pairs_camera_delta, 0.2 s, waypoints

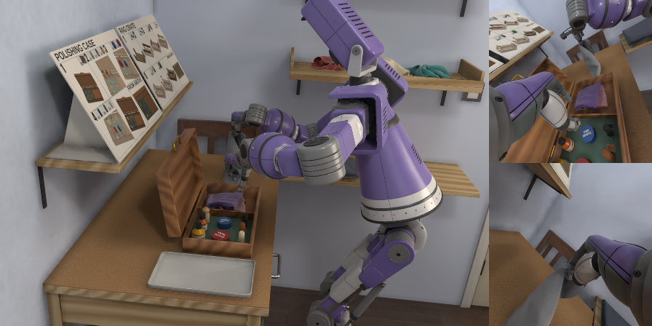R -39 -117 1896, -19 66 72, -28 -74 61, 0, tips 16 43 122, 18 56 124, 7 45 63, -10 43 56. L -24 61 1497, -14 81 57, 38 57 -73, 24, tips 15 -20 125, 15 -74 126, 6 -43 75, -10 -40 66. Base. Camera 826, 5 -92 -39

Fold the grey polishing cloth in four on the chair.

R: position x=+4 y=+13 z=+25 rotation rx=-2.8 ry=+3.8 rz=+0.7 thumb thumb_x=+1 thumb_y=+13 thumb_z=-5 index index_x=+2 index_y=-15 index_z=-6 middle middle_x=+0 middle_y=+0 middle_z=+0 ring ring_x=+0 ring_y=-1 ring_z=+0 | L: position x=+4 y=-4 z=+20 rotation rx=+0.3 ry=-0.9 rz=-0.1 grip=+1 thumb thumb_x=+0 thumb_y=+0 thumb_z=+0 index index_x=+0 index_y=+0 index_z=+0 ring ring_x=+0 ring_y=+0 ring_z=+0 | base forward=+0 left=+0 turn_left=+0.0
